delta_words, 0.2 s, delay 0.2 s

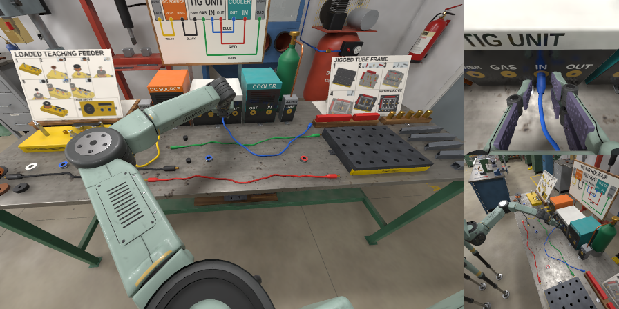R -42 408 696, -4 71 70, 100 0 6, 30. Base. Camera 501, 0 70 72, 100 0 0

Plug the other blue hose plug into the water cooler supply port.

R right 51 up 41 near 40 cw 5 tipright 2 B500500500
